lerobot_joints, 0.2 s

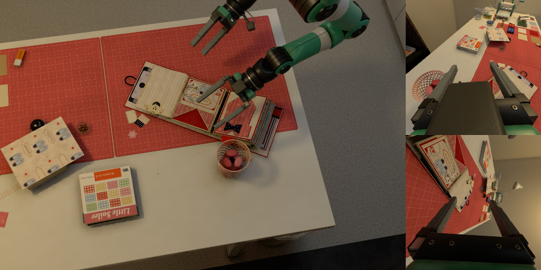R joints -78 -28 118 123 54 -15, 216 31 147, 78 44 -44, 44 11 89, 80. L joints 17 -46 137 -1 -28 10, 247 276 195, 85 26 -45, 36 -92 14, 80. Torso joints 313. Base. Camera 461 860 1554, -12 -35 -93, -97 23 4
{"right_j1.pos": -78.0, "right_j2.pos": -27.5, "right_j3.pos": 118.0, "right_j4.pos": 123.4, "right_j5.pos": 53.7, "right_j6.pos": -14.7, "right_grip.pos": 100, "left_j1.pos": 16.8, "left_j2.pos": -45.7, "left_j3.pos": 137.0, "left_j4.pos": -0.9, "left_j5.pos": -28.3, "left_j6.pos": 9.9, "left_grip.pos": 100, "t1.pos": 313.2, "forward.pos": 0.0, "left.pos": 0.0, "turn_left.pos": 0.0}

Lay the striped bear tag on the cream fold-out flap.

{"right_j1.pos": -78.1, "right_j2.pos": -27.5, "right_j3.pos": 117.8, "right_j4.pos": 122.9, "right_j5.pos": 53.7, "right_j6.pos": -14.2, "right_grip.pos": 100, "left_j1.pos": 16.8, "left_j2.pos": -45.7, "left_j3.pos": 137.0, "left_j4.pos": -1.0, "left_j5.pos": -28.3, "left_j6.pos": 10.0, "left_grip.pos": 100, "t1.pos": 313.3, "forward.pos": 0.2, "left.pos": 0.3, "turn_left.pos": 0.0}
